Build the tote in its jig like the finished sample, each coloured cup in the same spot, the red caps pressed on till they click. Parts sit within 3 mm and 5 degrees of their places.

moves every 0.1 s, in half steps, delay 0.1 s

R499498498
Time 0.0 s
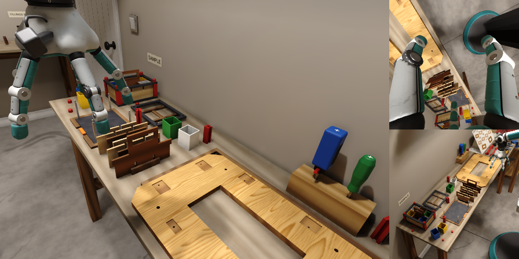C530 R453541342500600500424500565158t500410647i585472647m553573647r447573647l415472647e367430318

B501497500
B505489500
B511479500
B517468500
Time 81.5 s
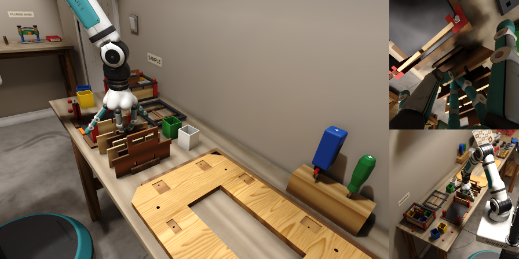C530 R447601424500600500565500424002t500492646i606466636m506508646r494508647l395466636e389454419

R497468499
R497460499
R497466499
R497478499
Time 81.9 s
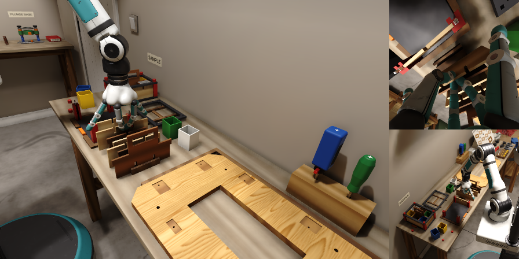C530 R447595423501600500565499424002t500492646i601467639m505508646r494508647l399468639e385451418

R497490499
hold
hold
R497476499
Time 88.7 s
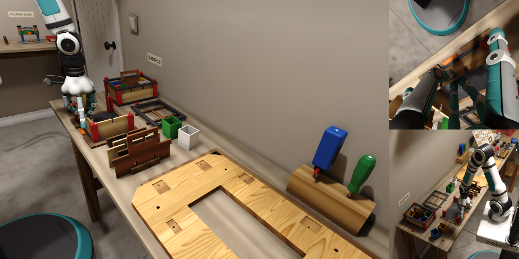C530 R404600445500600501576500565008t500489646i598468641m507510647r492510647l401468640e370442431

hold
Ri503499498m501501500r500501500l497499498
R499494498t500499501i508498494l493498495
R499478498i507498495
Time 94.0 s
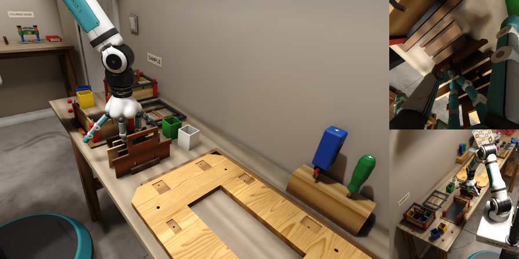C530 R453600410500600500565500424003t500491646i610464631m506508646r494508646l390464632e391457411

Ri493502506l506502505
Ri496501503l506502505
R498488501i497501502l506502504
R498468501i498501502l506502504
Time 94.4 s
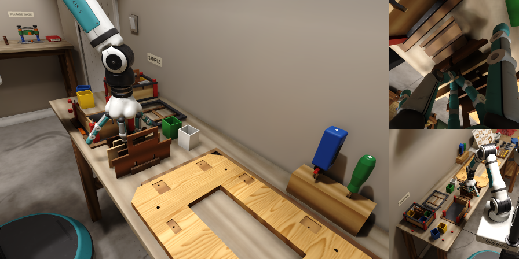C530 R453600410500600500565500424002t500492646i602467638m506508646r494508646l397467637e391456411

R497460499i497501502l507502504
R496466500l507502504
R497478499500502500500i499500500l507502504
Rl506502503
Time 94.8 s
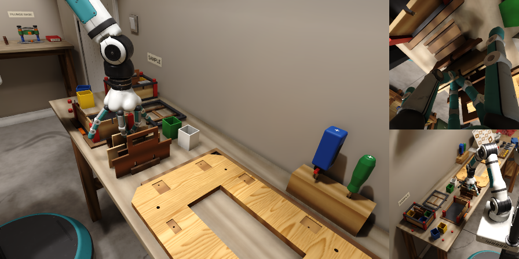C530 R453593410500600500565500424002t500492646i596469642m506508646r494508646l405469642e387453412

hold
hold
hold
R498478501
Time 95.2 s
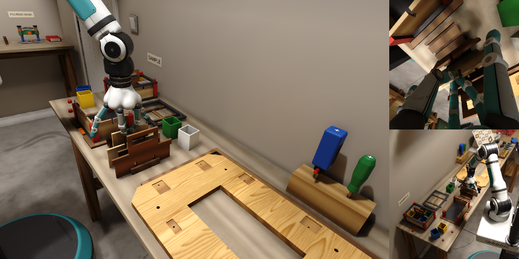C530 R453593410500600500564500423002t500492646i595469643m506508646r494508646l410471645e387453412

R498454501
R494422502
R488406507
R464416535
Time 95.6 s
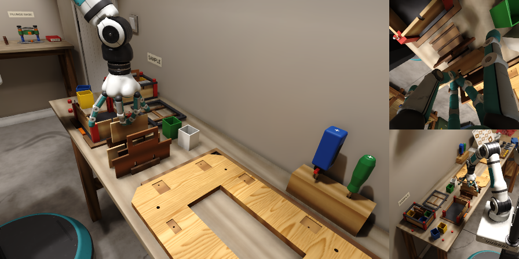C530 R452579410500600500564500423002t500492646i595469643m506508646r494508646l410471645e378446412

R438440567
R422468588500498500500
R418488593
R416498594
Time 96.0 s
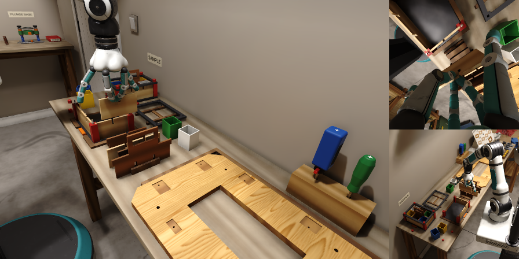C530 R438571427501600500565499424002t500492646i595469643m506508646r494508646l410471645e364438418

R416500594502500499500
R414500593
R415498592
R416498594
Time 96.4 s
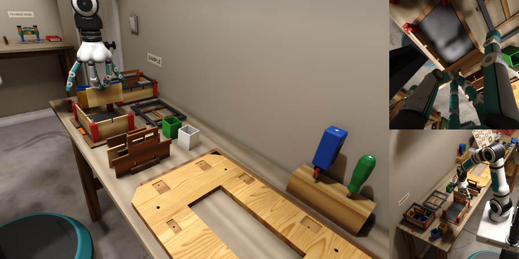C530 R420571447502600500565499424002t500492646i595469643m505508646r495508646l410471645e353434423

R416500594502498499500
R419508591
R425516584
R444530562
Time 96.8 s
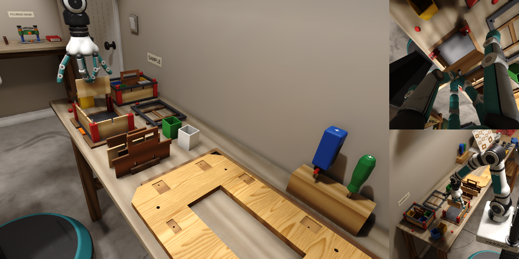C530 R402572467503600500565498424002t500492646i595469643m505508646r495508646l410471645e347433428

R467540538
R485536516
R495522504
R499508498
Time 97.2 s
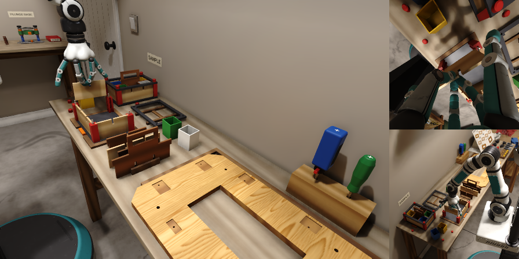C530 R398579473502600500565499424002t500492646i595469643m505508646r495508646l410471645e350435433

hold
hold
Rm486479482l501500501
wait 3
R501500497
R503500497
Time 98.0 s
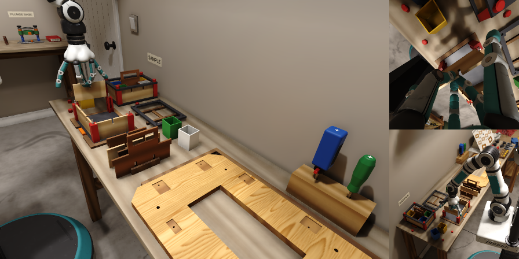C530 R398580472502600500565499424002t500492646i595469643m505508646r495508646l411471645e351435433

hold
hold
hold
R499500496503500497500
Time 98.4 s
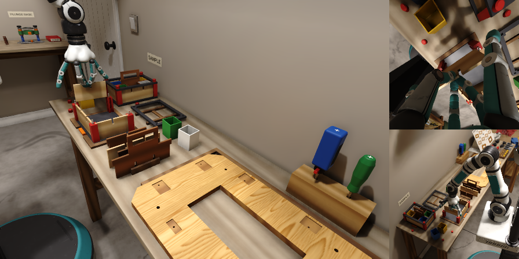C530 R398580472502600500565499424002t500492646i595469643m505508646r495508646l411471645e351435433

R499502496504500494500
R499504496504500494500
R501504497504500494500
hold
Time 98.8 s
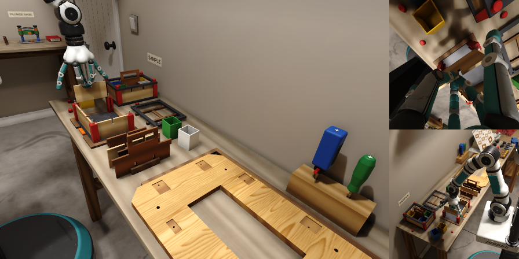C530 R398581472506600503565498424002t500492646i595469643m505508646r495508646l411471645e350435433

hold
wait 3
R499500496
R499504496
R499506498
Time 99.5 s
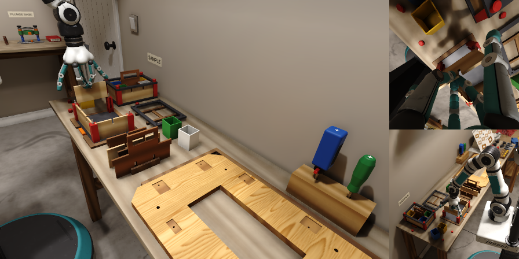C530 R398581472506600503565498424002t500492646i595469643m505508646r495508646l411471645e350435433

R499506498
R499506498
R499508498t499528477m487478481r514479481
R499508498
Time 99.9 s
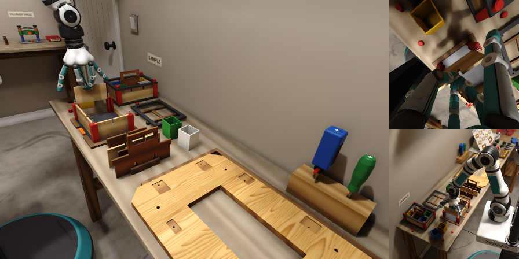C530 R398583472507600504565498424002t500492645i595469643m506508646r495508646l411471645e351435434

R497496497
R496494495
hold
hold
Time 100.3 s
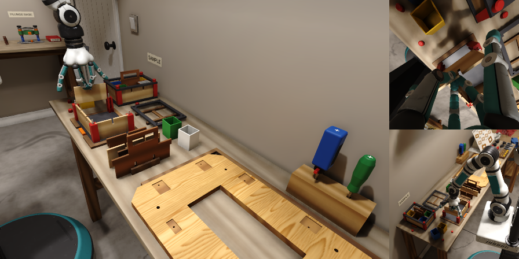C530 R398582472506600503565498424002t500492645i595469643m506508646r495508646l411471645e351435434

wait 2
R499492498
R499484498
R499486498
Rr513479482
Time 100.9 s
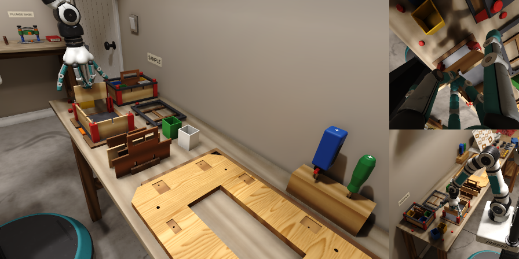C530 R398580472507600504565498424002t500492645i595469643m506508646r495508646l411471645e350434432

hold
hold
hold
R499502496504502499500
R499504496505502496500
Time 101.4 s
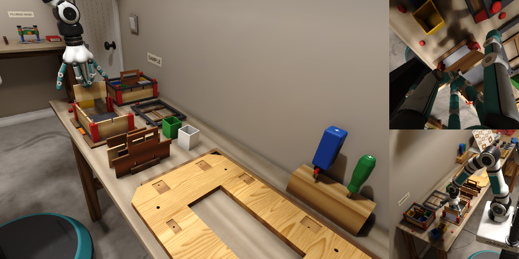C530 R398581472507600504565499424002t500492645i595469643m506508646r495508646l411471645e350434432

R500502496505502496500
hold
hold
hold
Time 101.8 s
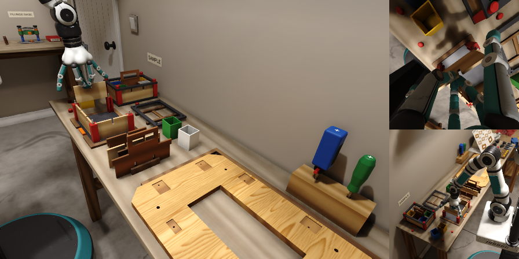C530 R398581472509599506564499423002t500492645i595469643m506508646r495508646l411471645e349434432

hold
R499500498
R499502498500498500500
R499506498
R500506500
R499506498
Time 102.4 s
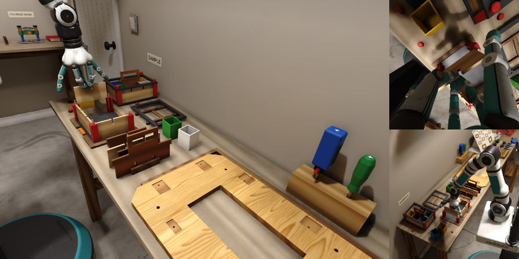C530 R398582472509599506565499424002t500492645i595469643m506508646r495508646l411471645e350434433

R499506498
R499506498
hold
hold
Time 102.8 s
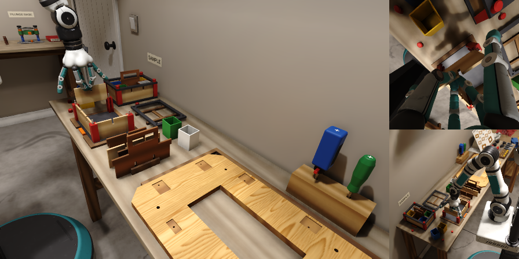C530 R398584472508599506565499424002t500492645i595469643m506508646r495508646l411471645e351435434

hold
R500520496
R500544496r512479483
R501560497
R502562499
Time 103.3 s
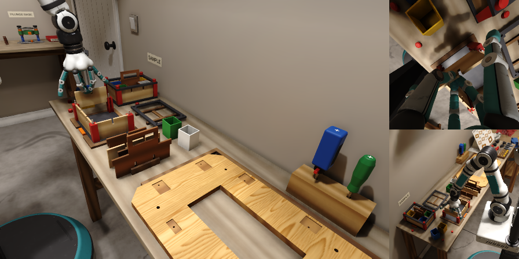C530 R398590472508599506565499424002t500492645i595469643m506508646r495508646l411471645e357438439

R499550498501498497500
R499530498
R499512496
hold
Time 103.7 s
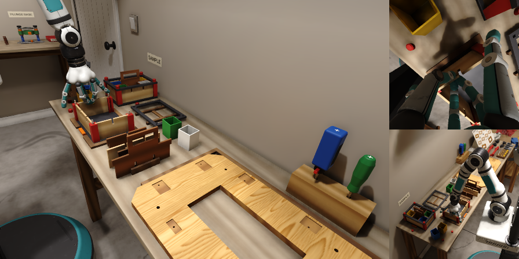C530 R398599472509599506566499424002t500492645i595469643m506508646r495508646l411471645e363443443

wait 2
R499500498t500516490i503499498m493488492r506489493
Rt500499500i501500500m500499500r500499500
Rm500501500r500501500
Rm500500499r500500499
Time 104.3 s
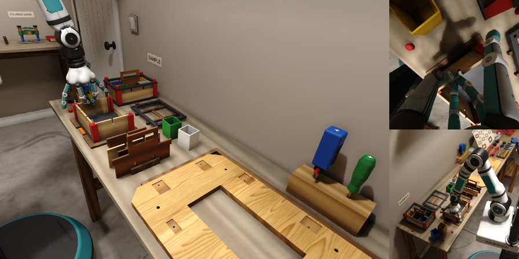C530 R398599472509599507565499424005t500490646i595469643m506509647r494509647l411471645e363443443

Rt500500499m500500499r500500499
Rt500499499m500500499r500500499l498500499
Rt500498500i503499498m500501500r500501500l496499498
Rt500498500
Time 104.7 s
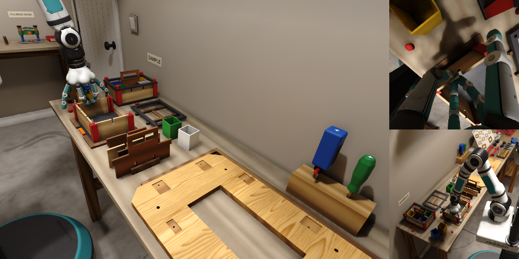C530 R398599472509599507565499424008t500489646i595469643m507510646r493510646l410471645e363443443

R501486497t500499500
R500466496i507498495r500501500l491497494
R513450478499500503500t500499500i509497493m500501500l487496492
R536444448i509497493m501501500r499501500l487496491
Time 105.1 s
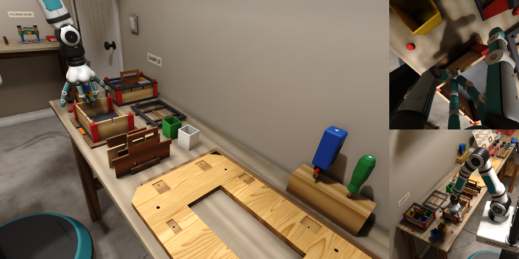C530 R398595472509599507566499425010t500487646i601467639m508510646r492510646l403469641e359439439

R559456420499502503500t500499501i509497493l489496491
R573478399497502503500i507498494l492497493
R579494393495500504500
R580498390495500504500i503499497
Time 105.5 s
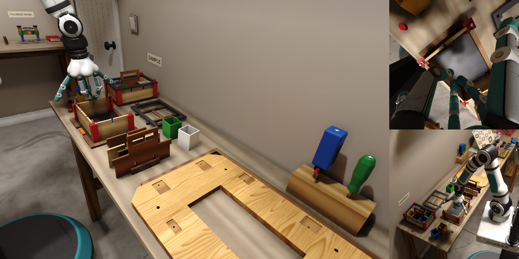C530 R411588454507600505565500424012t500486647i610464632m508511646r492511646l389464631e362438428

R580500390l499500499
R578500391497500503500
R578500391495500504500
R580500390495502504500
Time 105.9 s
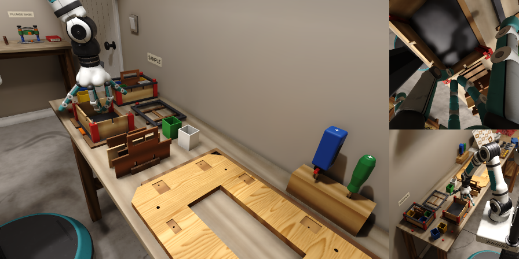C530 R428587431504600504565501424012t500486647i611464631m508511646r492511646l388464630e371441419

R578502391494502502500
R575502394494500502500
R566504409
R552510429496500501500
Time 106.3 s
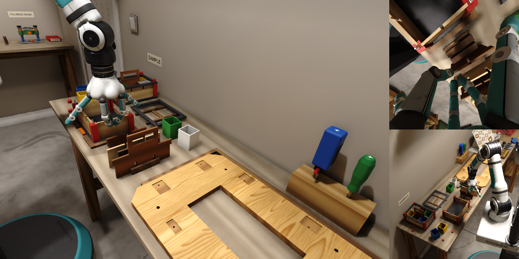C530 R445588408501600501565500424012t500486647i611464631m508511646r492511646l388464629e380447410

R533512453
R516512475498500501500
R505508492
hold
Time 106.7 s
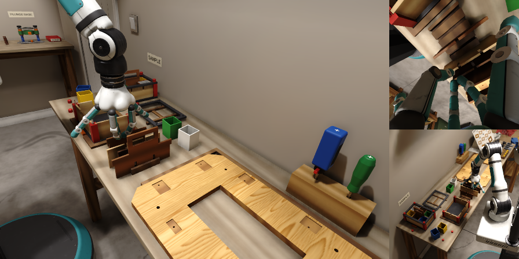C530 R451591400500600500565501424012t500486647i611464631m508511646r492511646l388464629e385451407

hold
hold
hold
hold
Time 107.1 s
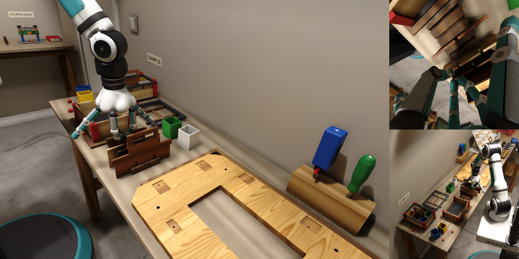C530 R451591400500600500565500424012t500486647i611464631m508511646r492511646l388464629e385451407

R496498501
hold
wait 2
R497514499
R497530499
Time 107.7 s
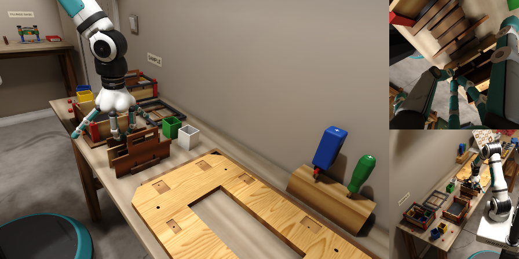C530 R451591400500600500565500424012t500486647i611464631m508511646r492511646l388464629e385451407

R497538499
R497536499
R497528499
R497516499
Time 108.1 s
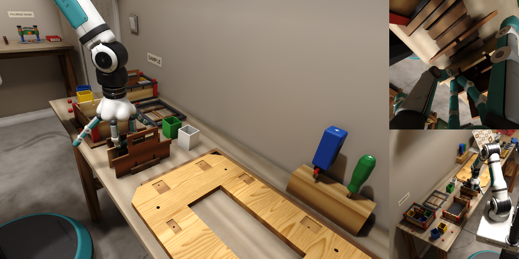C530 R451599400500600500565500424012t500486647i611464631m508511646r492511646l388464629e390456406

R497508499
hold
R498498501
hold
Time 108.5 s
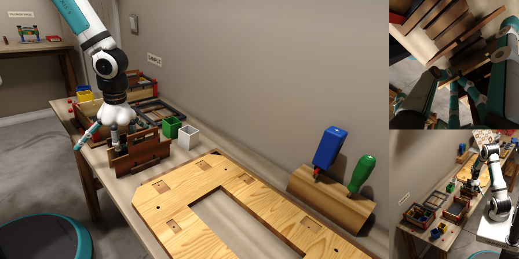C530 R451601399500600500565500424012t500486647i611464631m508511646r492511646l388464629e390456406

Rt500502500m499499500r501499500
Rt500505500m497497500r503496500
Rt500505500m497496500
Rt500506500m497496500r503496500
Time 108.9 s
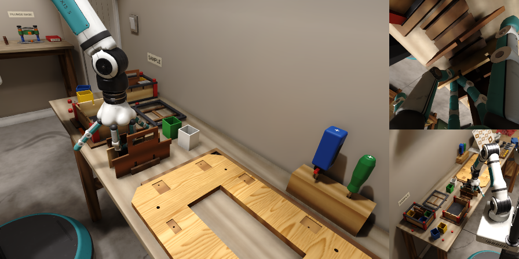C530 R451601400500600500565500424008t500489647i611464631m507510647r493510647l388464629e390456406

Rt500502499m499499499r501499499
Rt500513492i500500499m493491493r507490493l502501502
Rt500523482i497501502m487483485r513482484l506502505
Rt500529475i495502504m484478479r517477478
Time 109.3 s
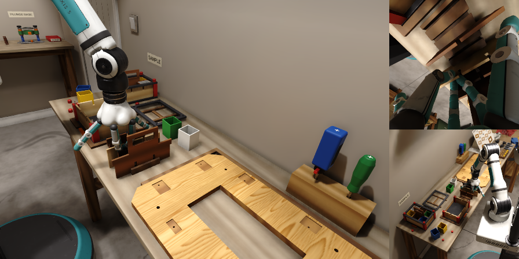C530 R451601400500600500565500424004t500491647i610464632m506509646r494508647l389464630e390456406

Rt500528476i495502504m484478480r517478479l506502505
Rt500528478i497501503r516478480l506502505
R498494501t500527478i498500501l506502505
R498478501l506502504
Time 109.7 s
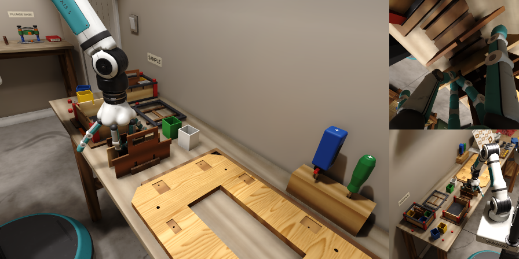C530 R451601400500600500565500424002t500493645i601467639m506508646r495508646l396466637e390456406

R497462499i498501501l506502504
R497460499i496502503l507502504
R496470500i495502503l507502504
hold
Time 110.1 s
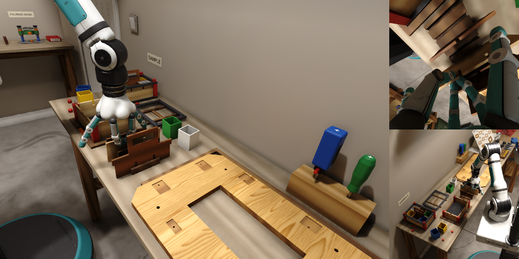C530 R451594399500600500565500424002t500493645i598468641m506508646r494508646l404469642e386452407

R498494501l505502502
Ri498501501l504501502
Ri497501501
hold
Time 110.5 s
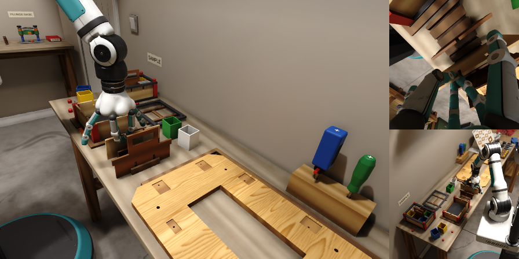C530 R451593400500600500565500424002t500493645i594470643m506508646r494508646l410471645e386452407

Ri497501501
R497496499
R497478499
R498456501
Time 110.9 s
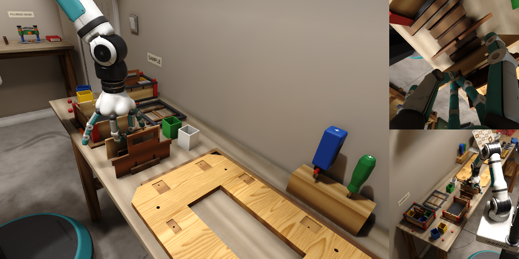C530 R451593400500600500565500424002t500493645i590471644m506508646r494508646l410471645e385451407

R498428501
R497410508500494500500
R490416530500476500500
R485440555501458502500
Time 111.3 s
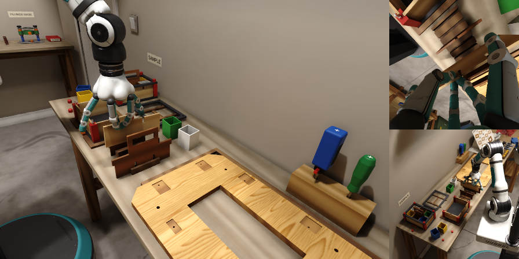C530 R451577401500600500568500426002t500493645i590471644m506508646r494508646l410471645e375444409

R482468571503448501500
R482488575503442501500
R482498575502440499500
R482500577502440499500
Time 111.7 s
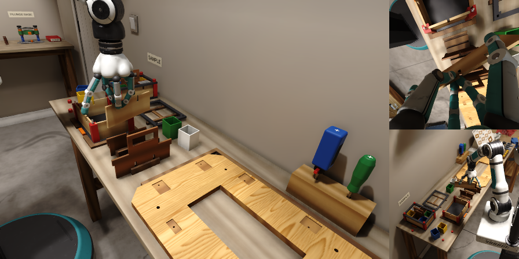C530 R447571416499600501591501458002t500493645i590471644m506508646r494508646l410471645e371441415

R481498578503440501500
R480498576503440501500
R482498575502440499500
R482498575502442499500
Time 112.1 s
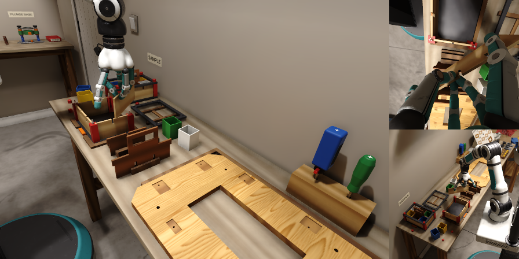C530 R443571433499600501600501502002t500493645i590471644m506508646r494508646l410471645e369440421

R482498575504442500500
R481500574504442500500
R482508571504444499500
R483516567502448499500
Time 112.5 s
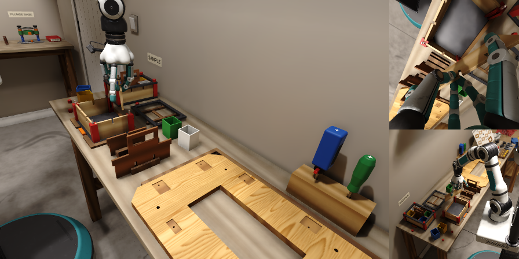C530 R440572449498600502590501544002t500493645i590471644m506508646r494508646l410471645e369441427

R488530547502462499500
R493538526502478499500
R495532508503490501500
R498518501
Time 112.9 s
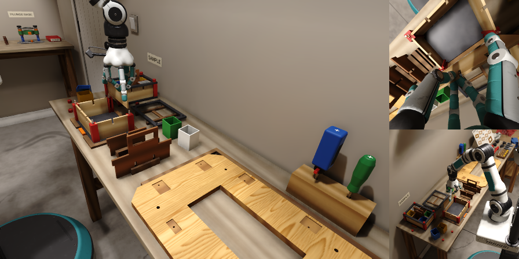C530 R438579458498600502576500565002t500493645i590471644m506508646r494508646l410471645e373444431

R499506498
hold
hold
hold
hold
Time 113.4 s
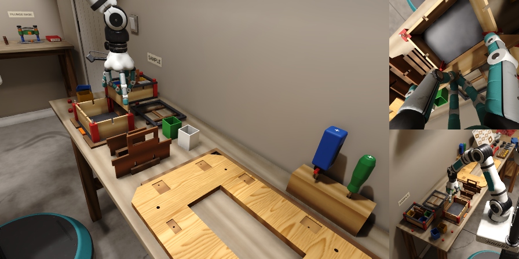C530 R438580458498600503576500565002t500493645i590471645m506508646r495508646l410471645e373444431

Ri499500501m485478481r516477479
hold
R499498496
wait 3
R499502498
R499506496499500498500
